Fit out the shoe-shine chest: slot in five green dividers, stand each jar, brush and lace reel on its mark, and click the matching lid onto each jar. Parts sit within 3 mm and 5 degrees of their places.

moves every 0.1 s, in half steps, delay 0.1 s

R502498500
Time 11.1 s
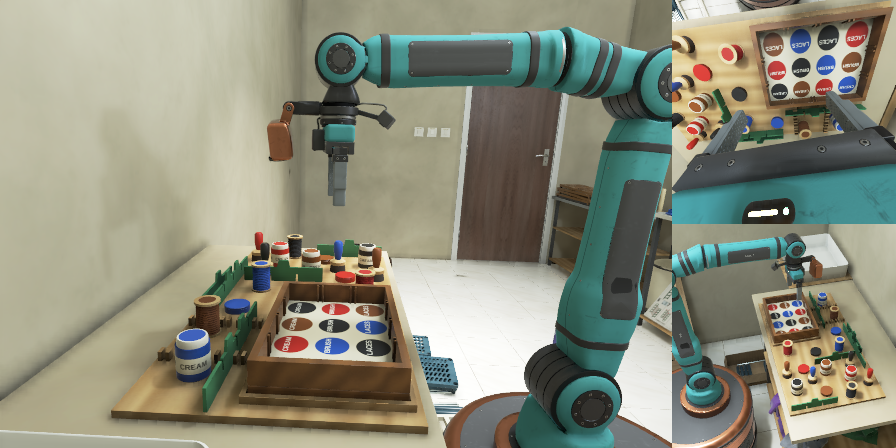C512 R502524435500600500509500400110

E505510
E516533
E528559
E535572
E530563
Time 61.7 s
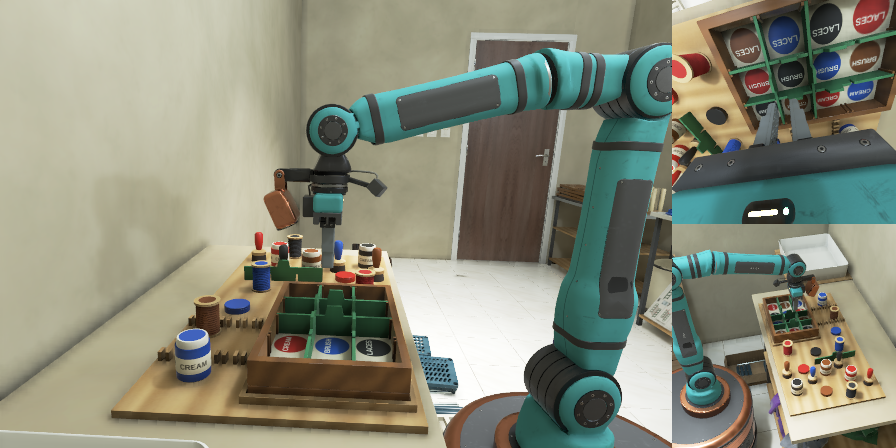C512 R498552433500600499498499400017

R469496645
R471498647502498500500
R468502647
R468504646502496500500
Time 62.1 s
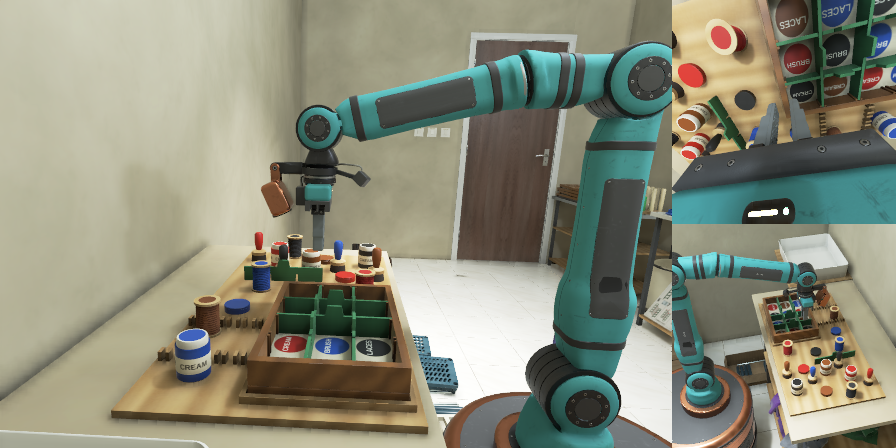C512 R492552456500600499499499400017

R468508644
R467514644
R470526642502498502500
R470538636
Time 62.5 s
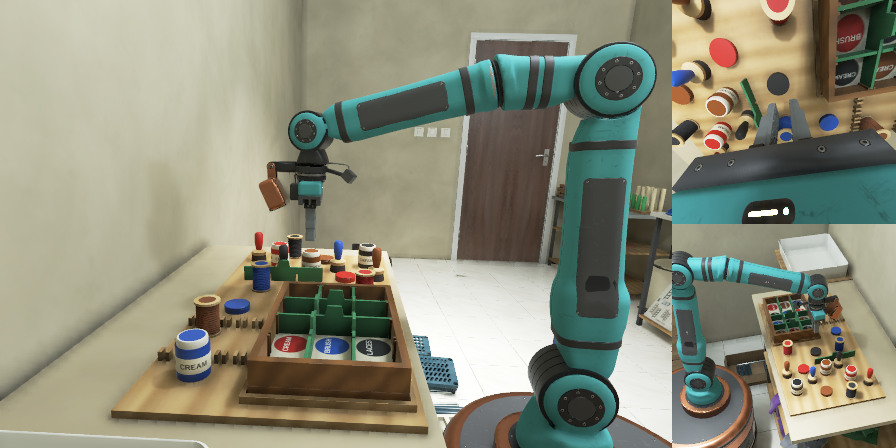C512 R488553476500600499500499400017

R478546610502498500500
R484550574502498500500
R494538538
R498522514
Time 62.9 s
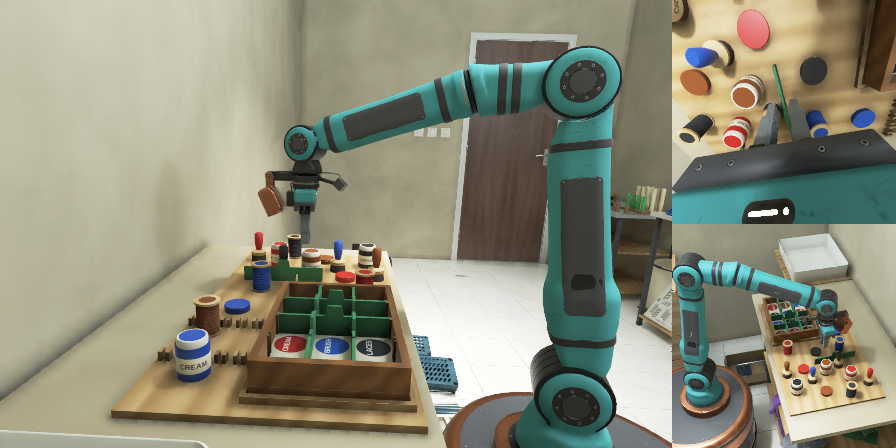C512 R484561494500600500501500400017

hold
hold
hold
hold
hold
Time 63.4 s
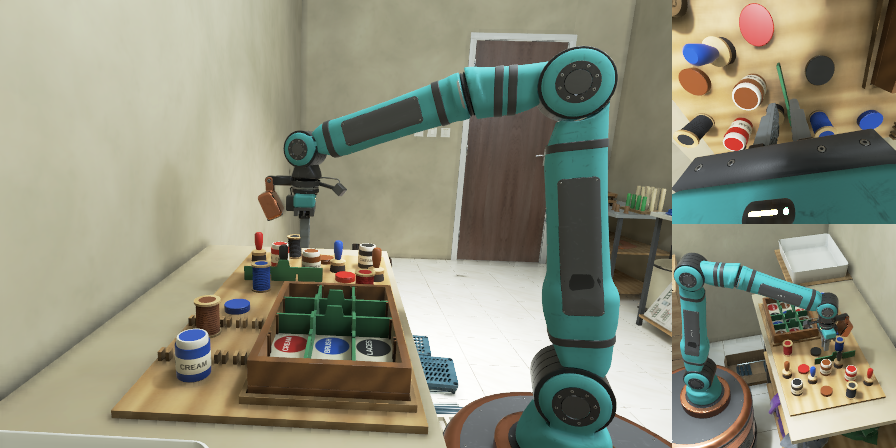C512 R484562495500600500501500400017

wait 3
R502514496
R502534498
R502566498
R502586498
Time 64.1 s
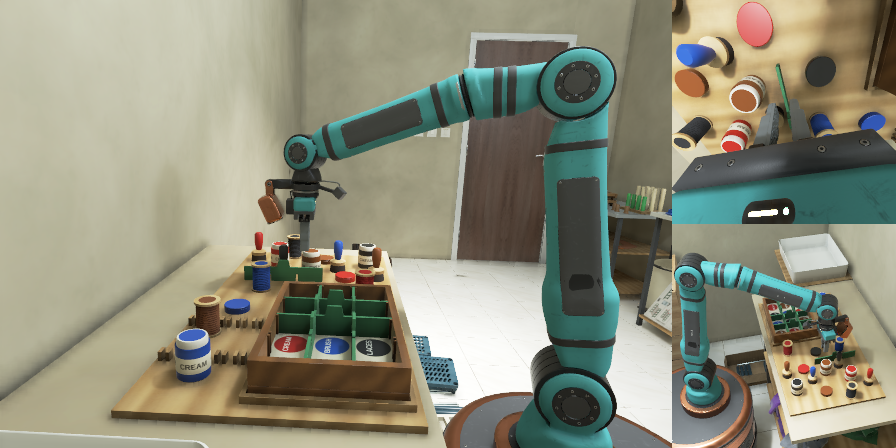C512 R484565494500600500501500400017

R502588498
R502576498
R502552498
R502534498
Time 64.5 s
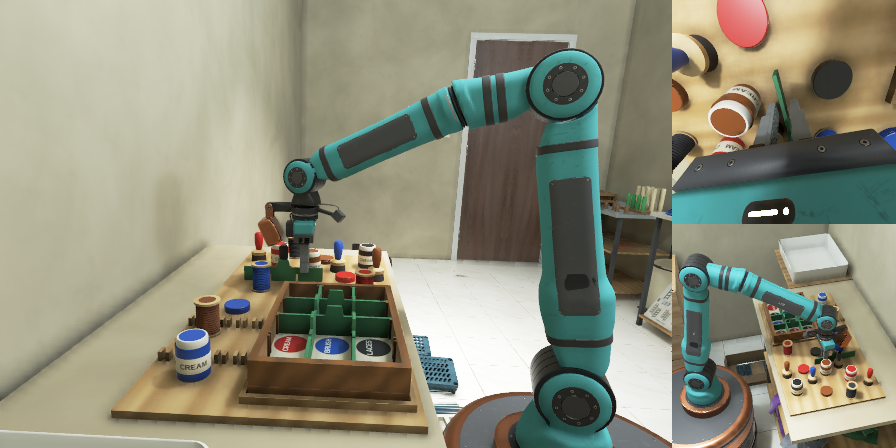C512 R484579494500600500501500400017

hold
hold
hold
R502498500500500500483
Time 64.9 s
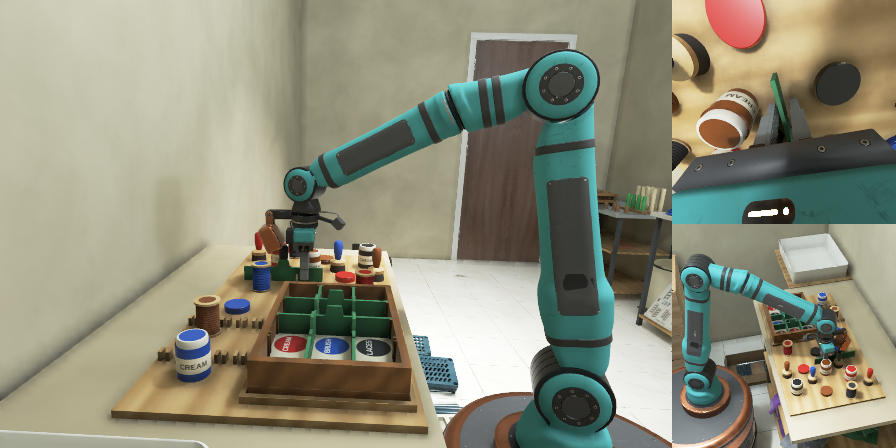C512 R484583494500600500501500400017

hold
hold
hold
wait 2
R502472498
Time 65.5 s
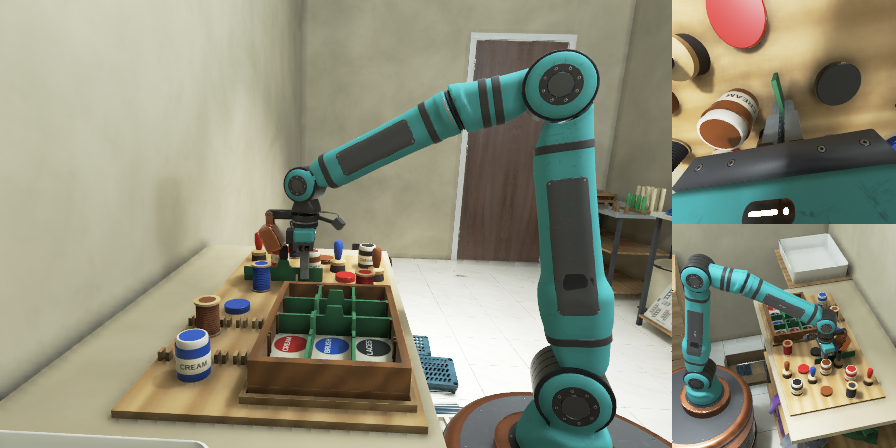C512 R484583495500600500501500400004

R502446496
R504410488
R508390474
R517388448
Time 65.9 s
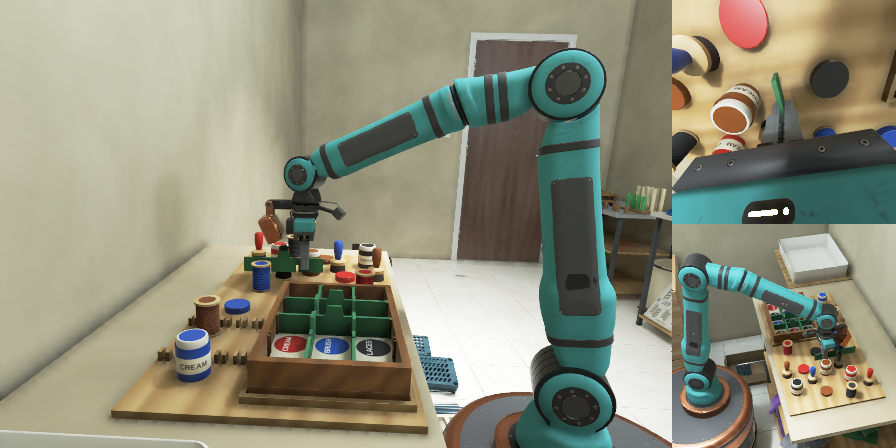C512 R484574494500600500501500400004

R527400422500500502500
R533428396500502502500
R540452383
R542474373
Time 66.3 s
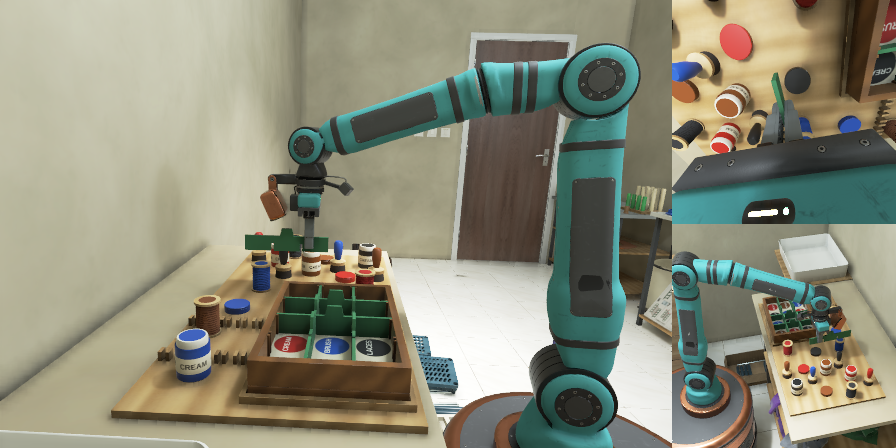C512 R488559482499600501501501400004

R543488368498502502500
R543496366
R545498366
R544498366498502502500
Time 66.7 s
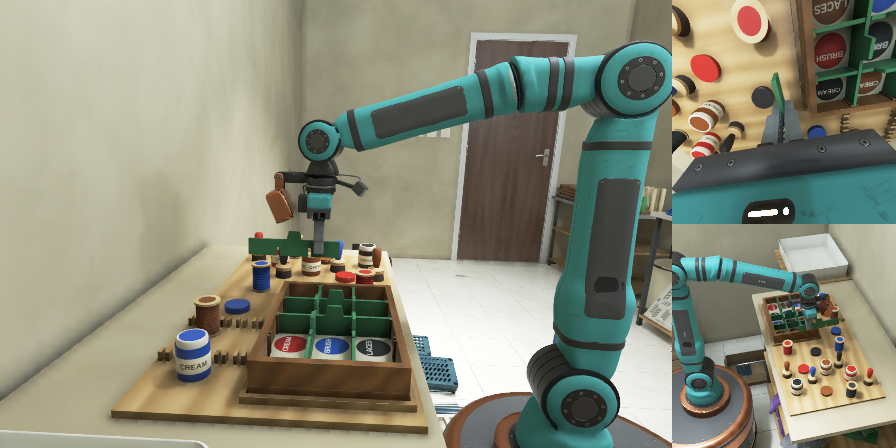C512 R495557458498600500500500400004

R544498366
R544498366498502502500
R543500368498502502500
R543500368
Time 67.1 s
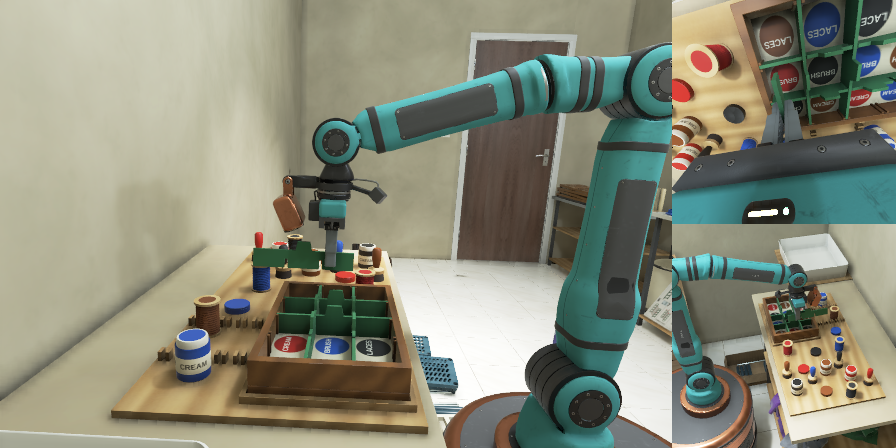C512 R502557437497600500499500400004

R543500368498502502500
R542502365
R544504367500502502500
R544506367
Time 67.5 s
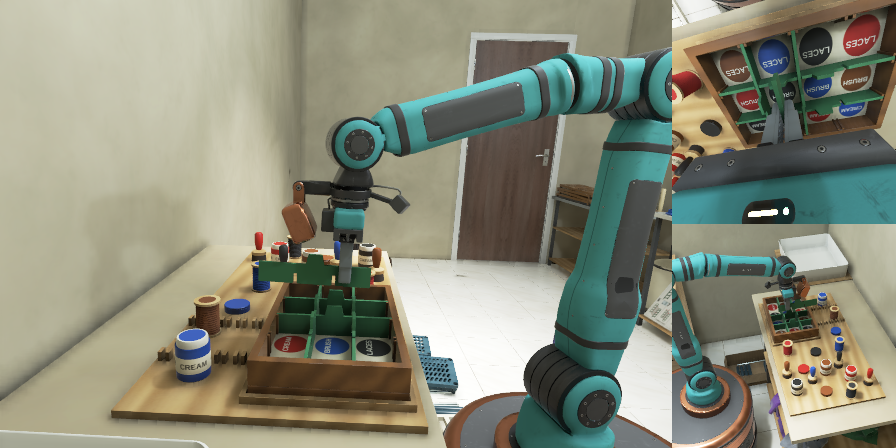C512 R507558418497600500498500400004

R543506371498502502500
R535510393
R526512419
R515510454
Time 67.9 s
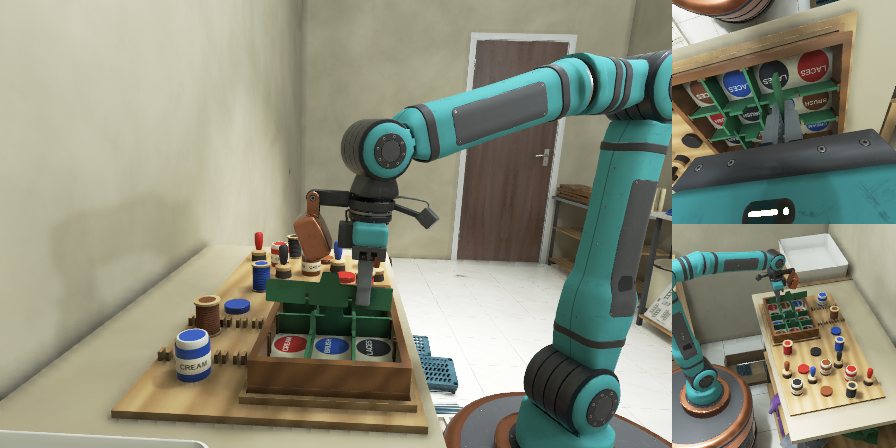C512 R514559399496600501497501400004

R507506478
hold
hold
hold
hold
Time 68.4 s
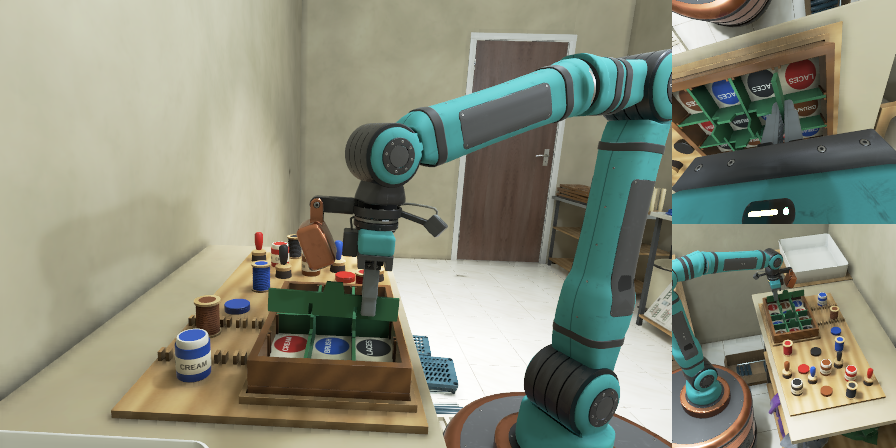C512 R515560395496600500497500400004

hold
hold
R502498502
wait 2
R500510502500500502500
R500522502
R500528502502500502500
R500524502
R502514500
